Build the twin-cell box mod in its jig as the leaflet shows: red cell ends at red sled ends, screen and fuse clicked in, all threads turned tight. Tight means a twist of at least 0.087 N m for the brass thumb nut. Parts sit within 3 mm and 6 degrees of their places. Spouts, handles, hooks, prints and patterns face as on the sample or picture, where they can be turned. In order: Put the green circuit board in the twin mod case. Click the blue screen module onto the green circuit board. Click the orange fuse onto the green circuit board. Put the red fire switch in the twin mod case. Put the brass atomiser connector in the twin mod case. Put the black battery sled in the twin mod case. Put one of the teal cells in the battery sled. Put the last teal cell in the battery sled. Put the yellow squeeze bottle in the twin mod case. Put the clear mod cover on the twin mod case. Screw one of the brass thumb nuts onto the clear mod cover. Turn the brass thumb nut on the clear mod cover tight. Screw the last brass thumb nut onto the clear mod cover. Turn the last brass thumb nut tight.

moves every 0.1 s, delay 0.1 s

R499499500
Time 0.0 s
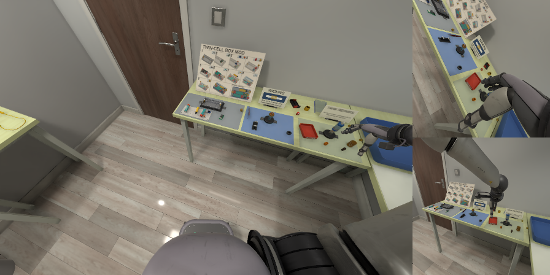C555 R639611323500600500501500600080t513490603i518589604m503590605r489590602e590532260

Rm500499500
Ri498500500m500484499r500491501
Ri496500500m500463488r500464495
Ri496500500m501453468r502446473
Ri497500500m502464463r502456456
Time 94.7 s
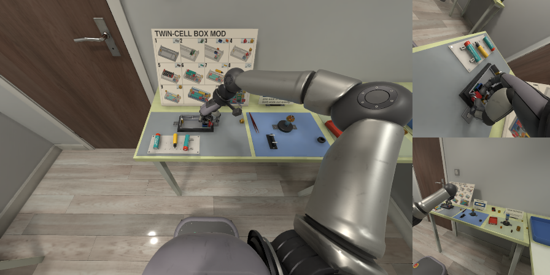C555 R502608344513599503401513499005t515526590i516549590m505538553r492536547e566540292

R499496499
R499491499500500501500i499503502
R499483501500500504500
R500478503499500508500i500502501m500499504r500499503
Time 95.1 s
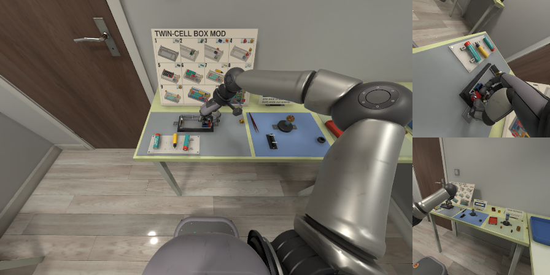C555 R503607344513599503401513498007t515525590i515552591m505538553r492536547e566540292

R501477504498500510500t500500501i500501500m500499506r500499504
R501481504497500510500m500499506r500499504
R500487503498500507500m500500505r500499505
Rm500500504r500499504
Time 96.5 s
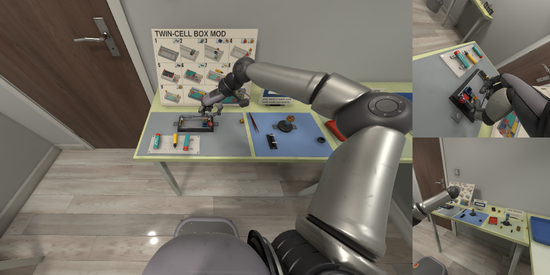C555 R503598346500600500400500498008t514525591i515554591m505536562r492534555e572546292

R501499499500503500500t500497500i499504500e510521502
R506499499500513500500e515511494
R511499499501524501500
R515499499501534501500
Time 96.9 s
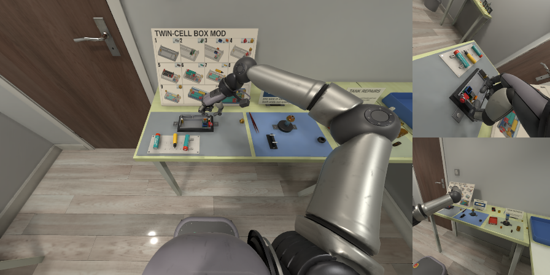C555 R503598346500600500400500503011t514523590i514556592m505536562r492534555e575553292

R517499499501538501500
R518500500500541501500
R518500500500542501500e511475476
R518501500500542501500e505473478
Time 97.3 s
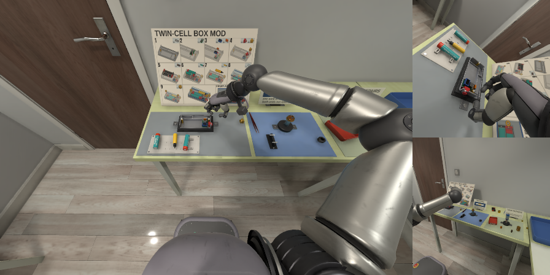C555 R509598346499600501410499544012t514522591i514558592m505536562r492534555e582547284

R517501500501542501500e499471481
R517502501501542501500
R517503501501542500500
R518503501500542500500e484473491
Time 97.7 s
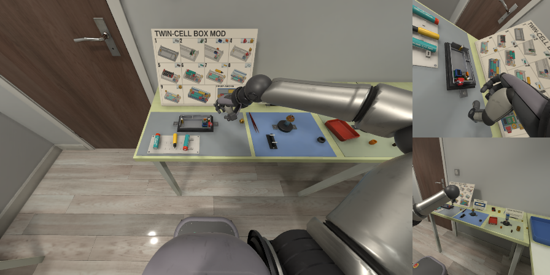C555 R515599346499600502442498581012t514522591i514558592m505536562r492534555e583538277

R518503502500542500500e483478496
R518504502501542501500e482483500
R517504502501542500500e475481502
R517505501501542500500e472483505
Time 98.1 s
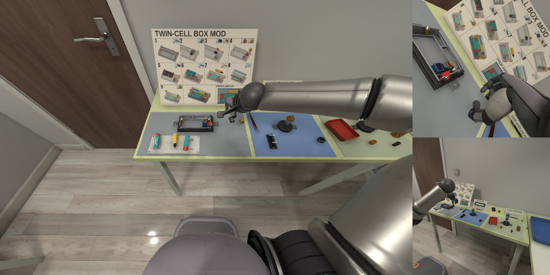C555 R522601347499600503487497599012t514522591i514558592m505536562r492534555e578529275

R516504501501543500500e471486508
R516504501501543500500e473491511
R516505502501542500500
R516506501501542499500
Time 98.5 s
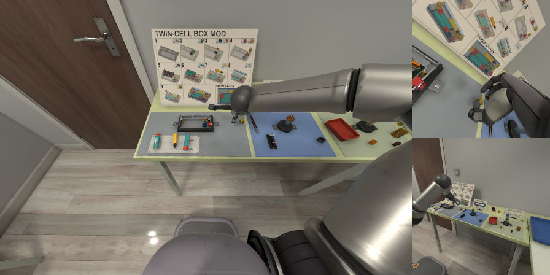C555 R528602347501600504537496593012t514522591i514558592m505536562r492534555e568524277

R516506501501542499500
R515506501500542499500e475505517
R515506501500540499500e479508518
R514506500500537499500e483510517
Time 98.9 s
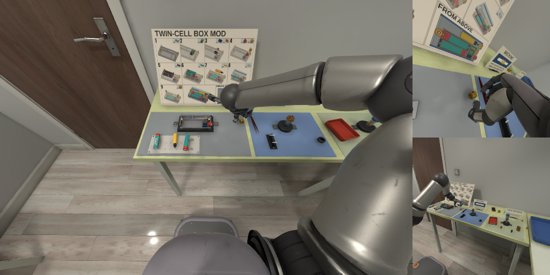C555 R534605348503600503577495564012t514522591i514558592m505536562r492534555e559524283

R511505500500531499500
R506504499500520500500
hold
hold
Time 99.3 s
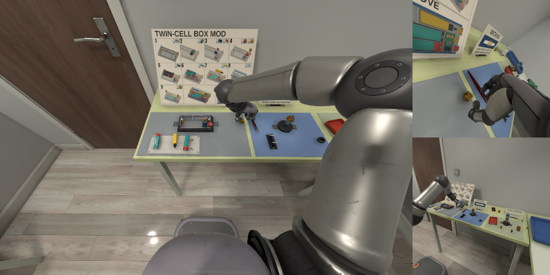C555 R538607348505600501595495530012t514522591i514558592m505536562r492534555e554527287

R500499500
hold
hold
hold
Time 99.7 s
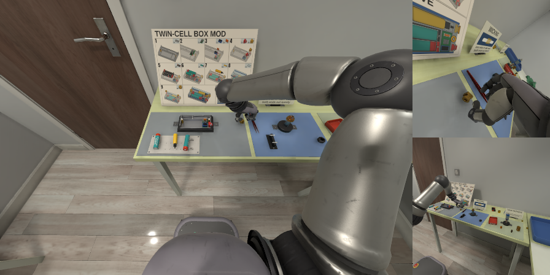C555 R539607348504600501596495528012t514522591i514558592m505536562r492534555e554527288

R498503502500498499500
R497507505500496499500
R497511507500496499500
R498512506
R499512503501498500500
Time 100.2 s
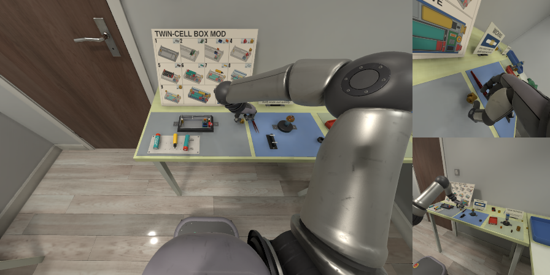C555 R538610350505600501595495532012t514522591i514558592m505536562r492534555e553529289

R500510501
R499507499
R499503499500500500500
hold
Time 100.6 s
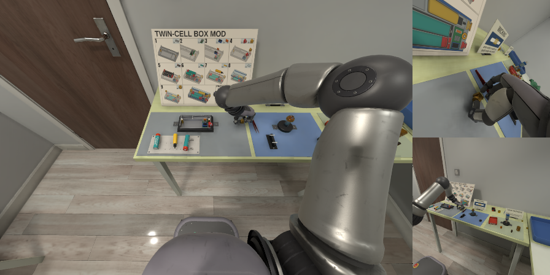C555 R538613351505600502594495533012t514522591i514558592m505536562r492534555e552530290

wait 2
Rt500505500i501495500
hold
Ri501495500
Ri500495500
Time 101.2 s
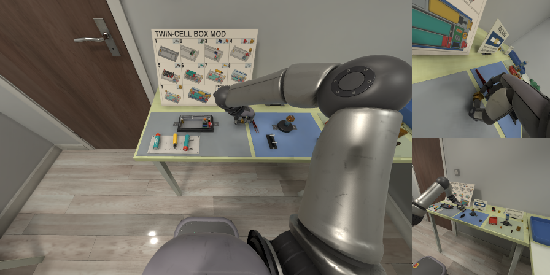C555 R538613351505600502594495533008t514525591i515554592m505536562r492534555e552530291

Ri500495500
Rt500501500i500495500
Rt500500499i500498499
Rt501504497i501496497m500500498r500500498
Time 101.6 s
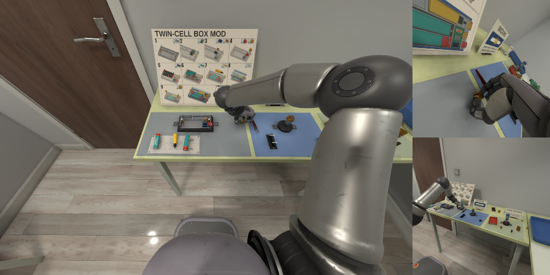C555 R538613351505600502594495533004t514526591i515550592m505536562r492534555e552530291

Rt501507496i501494496m500500497
Rr500500497
Rt501508497i502492497m500500497
Rm500500497r500500498
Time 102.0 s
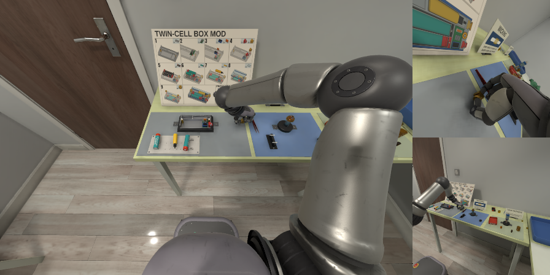C555 R538613351505600502594495533004t515526590i515549591m505536559r492534553e552530290

Rr500500498
Rm500500497r500500498
hold
Ri500493496m500500498r500500498
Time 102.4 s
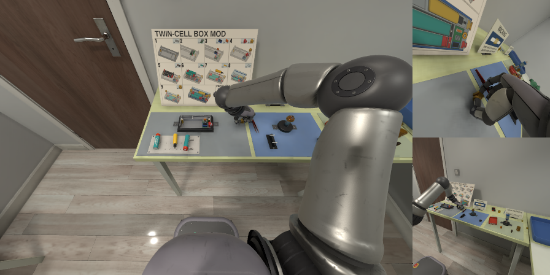C555 R538613351505600502594495533003t515526590i517548592m506536556r492534551e552530291

R500496500
R500490500m500501498r500501498
R497483500500494500500e506494493
R492480500500484500500e509490489
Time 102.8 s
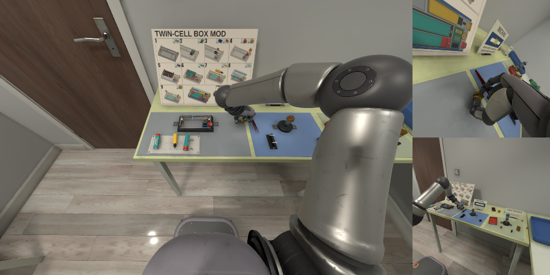C555 R538612351505600502594494533004t515526590i516549592m506537554r492534549e552530290

R487482500500473500500e513489486
R484485501500465500500r500501499e516489485
R482489501500461500500e519492485
R481491501500459500500e521494485
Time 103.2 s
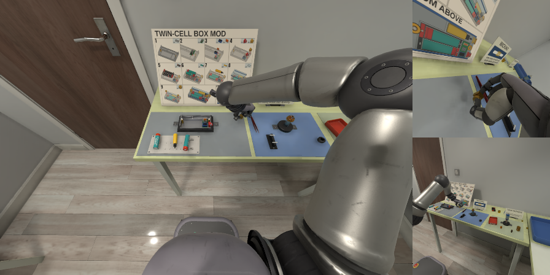C555 R535606351505600503583495556004t515526590i516549592m506537553r492535548e556526286

R481492501500459500500e523497486
R481492501500459500500e524500487
R481493501500459500500e526504489
R481493501500458500500
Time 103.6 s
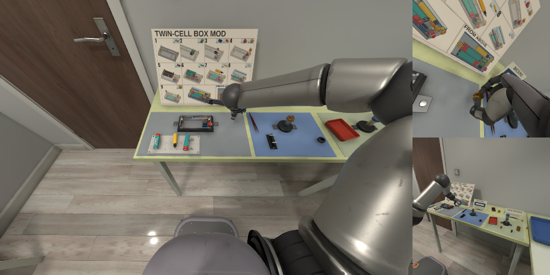C555 R529604352503600505547495588004t515526590i516549592m506537553r492536547e563525281

R482494501500458500500
R482494500500459500500
R482494500500459500500
R481494501500459500500e521519501
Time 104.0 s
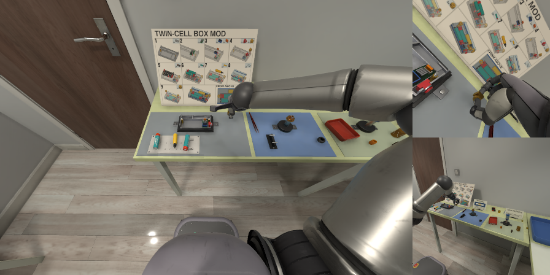C555 R522602352500600505499495600004t515526590i516549592m506537553r492536547e571527278

R481495501500458500500e521525505
R481496502500458500500e520532510
R481497502500458500500e517536514
R481499502500458500500
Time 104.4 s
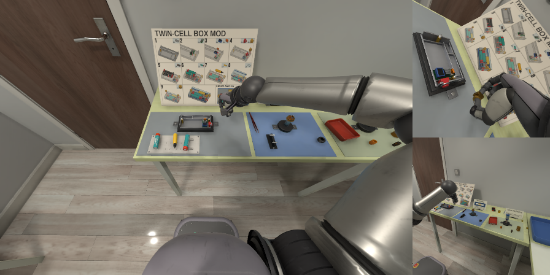C555 R516600353498600504452495588004t515526590i516549592m506537553r492536547e578534279

R481500502500458500500
R480502501500458500500
R479503502500458500500
R478504502501458501500
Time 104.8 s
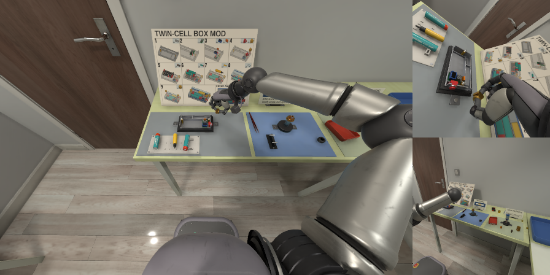C555 R510600353496600502417496555004t515526590i516549592m506537553r492536547e580547286

R480506502501462501500
R484511501501470501500
R490511500500481500500
R495508499500490500500
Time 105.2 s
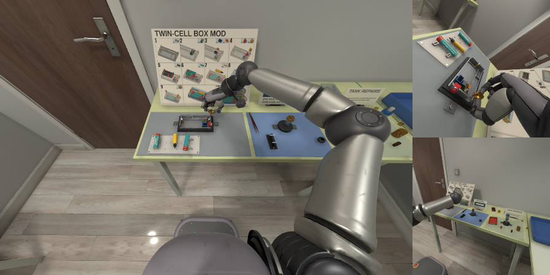C555 R503602354495600501401495513004t515526590i516549592m506537553r492536547e573556294

hold
hold
hold
hold
hold
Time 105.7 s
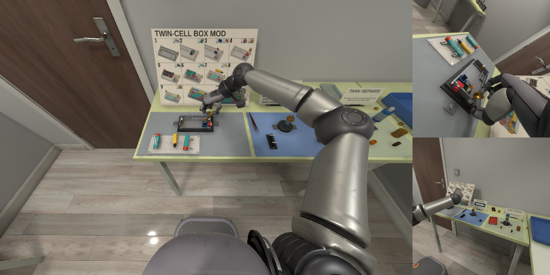C555 R502604354495600500400495505004t515526590i516549592m506537553r492536547e571558296

hold
R499501500499500500500
R499503500499499500500
R499504500
R500503500
R501502499
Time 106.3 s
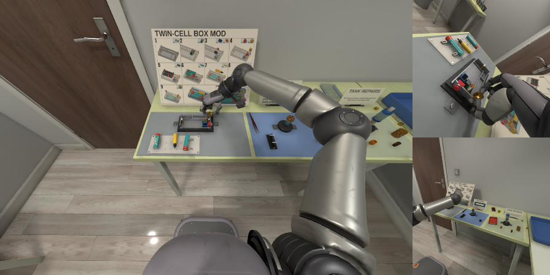C555 R502606354494600499400494504004t515526590i516549592m506537553r492536547e571558297

R501502499
R501502499
R500503499
R499504499
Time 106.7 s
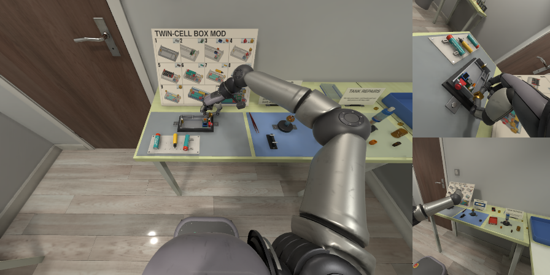C555 R502606354494600499400494504004t515527590i516549592m506537553r492536547e571559297

R499506499
R499507499
R499507499
R499505499e500506502
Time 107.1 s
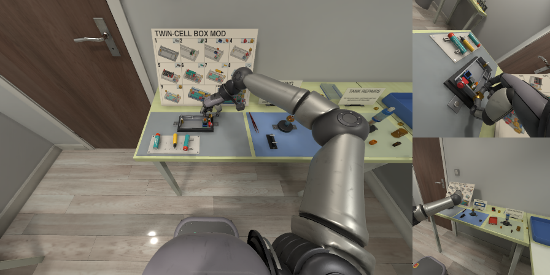C555 R502609354495600499400495504004t515527590i516549592m506537553r492536547e571560297

hold
Rt502508497i501492495
hold
hold
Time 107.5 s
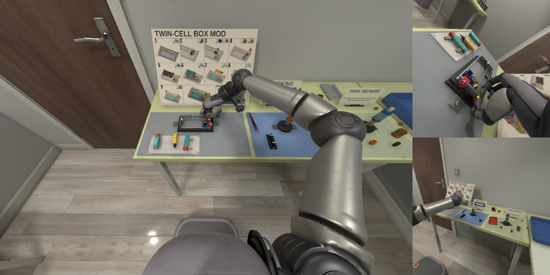C555 R502610354495600499400495504004t515527590i515549592m506537553r492536547e571561297

Rt501504499i501496498
Rt499500500i501500500
Rt499498500i500502500
Rt499497500i500503500
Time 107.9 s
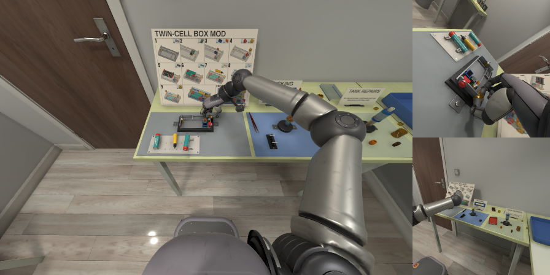C555 R502610354495600499400495504004t515526590i516550592m506537553r492536547e571561297

hold
Rt500498500
R499496500t500501500i500502500m500499503r500499503
R499491499i499502500m500500505r500499504
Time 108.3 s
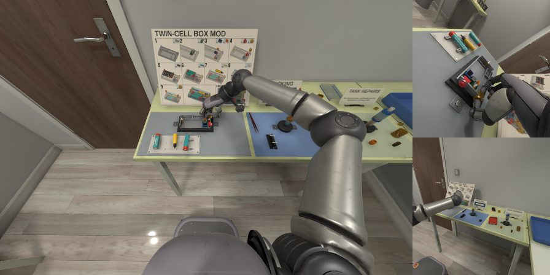C555 R502610354495600499400495504008t515524590i516552592m506537553r492536547e571561297

R499483500500500499500m500500506r500499504
R499476501500500497500m500500505r500499505
R498473503501500495500m500500504r500499504
R498474503502500495500m500500503
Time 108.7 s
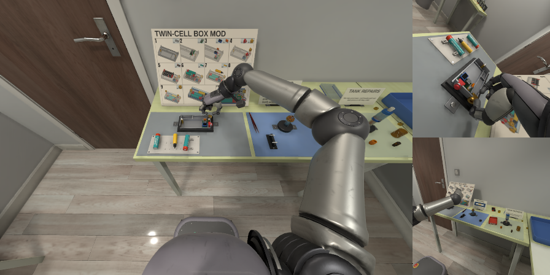C555 R502604355496600499400496504008t515525590i515554592m506537560r492534553e570559297

R498481502r500500502
R499489501501500498500
hold
hold
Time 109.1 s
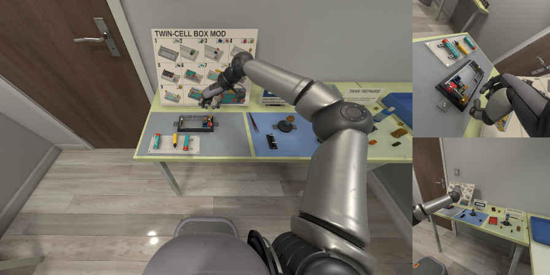C555 R502598356500600500400500504008t515525590i515554592m506537562r492534555e568555297

Rm500500501
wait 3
Rt500499501i500501501
Rt500494507i498508508
Rt500481514i498521513
Rt500474513i499529510
Rt500472506i500525503
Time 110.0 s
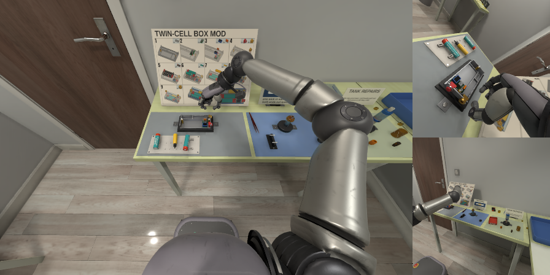C555 R502598356500600501400500504019t515519598i513563601m506537563r492534556e568554297

Rt498482500
Rt498490498i500506499
hold
hold
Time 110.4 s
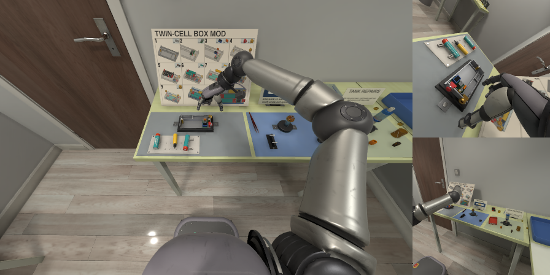C555 R502598356500600501400500504058t514492604i513588604m506537563r492534556e568554297

hold
R509498498500506500500t500513501i500488501
R520496497500513500500t500517501
R537492496500524500500t500515501i500487501
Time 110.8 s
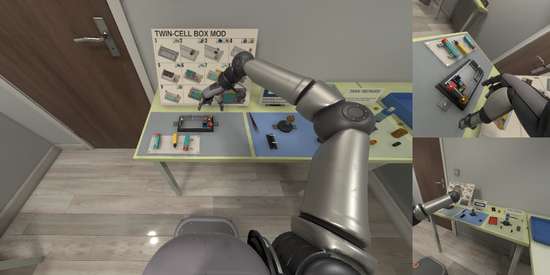C555 R504598356500600500400500507050t513496604i513582605m506537563r492534556e569554297

R550489495500532500500t500504500i500496500e543490467
R559487494500539500500t500508500i500490500m500500498r500500499
R563487494500541501500t500503500i500498500m499500500r499500500
R564488494500542501500t500509500i500494500m500500499r500500499
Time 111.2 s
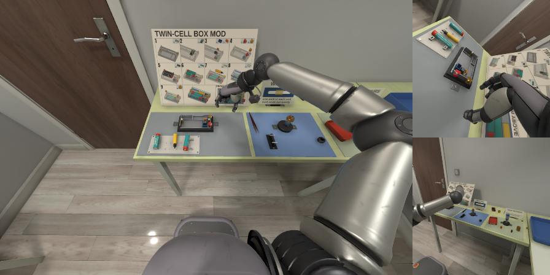C555 R521595354501600500410500544033t513508604i513571605m506537562r492534555e582551287

R564490495500542501500t500498500i500501500m500500501r500500501
R564491495499543500500e527498460
R564492495499543500500t500496500
R564493496500544500500
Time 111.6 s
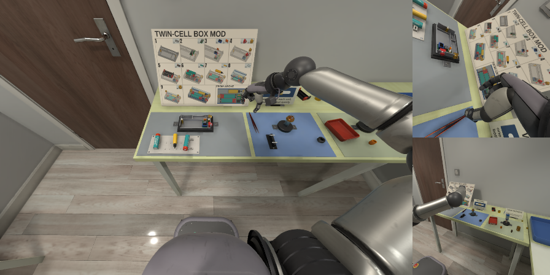C555 R543592353499600500442500582033t513509605i513571605m505537562r492534556e594548272

R564494496500544500500
R564494496500543500500r500500499
R565494496500543500500
R565494497500543500500e508507485
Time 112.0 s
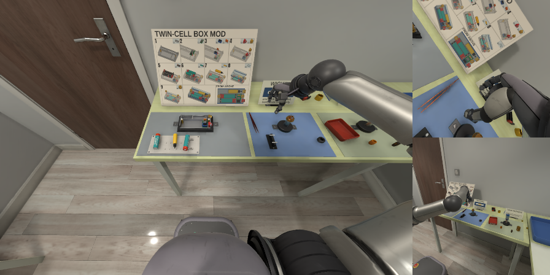C555 R566590352499600501490499600034t513508605i513571605m505537563r492534556e600549261

R565494497500544500500
R565496497500544500500
R565498497500544499500
R565503497500544499500
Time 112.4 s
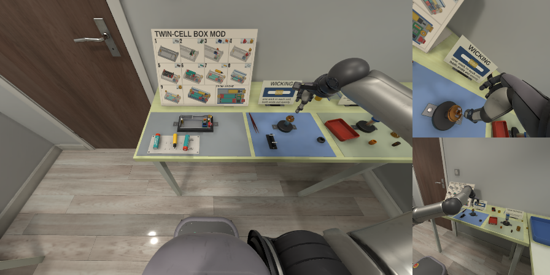C555 R588588351499600501541499591034t513508605i513571605m505537563r492534555e602551256

R564506497500544499500
R562509497500543500500
R559510498500541500500e492497517
R549509498500534499500e492499518
